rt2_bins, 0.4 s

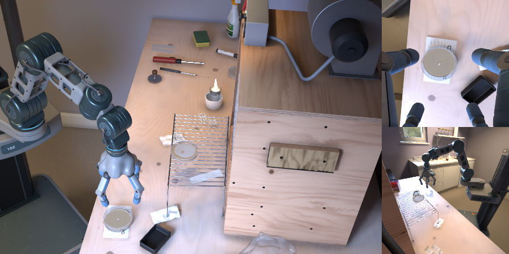R 611 142 136, 1 0 -100, 98 22 1, 106, tips 0 -63 158, 63 0 158, 0 63 158, -63 0 158. Camera 1534 -391 1302, -57 49 -66, 63 77 3

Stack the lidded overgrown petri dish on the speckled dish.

0 125 190 166 128 128 128 86 128 128 128 128 128 128 128 128 128 128 128 128
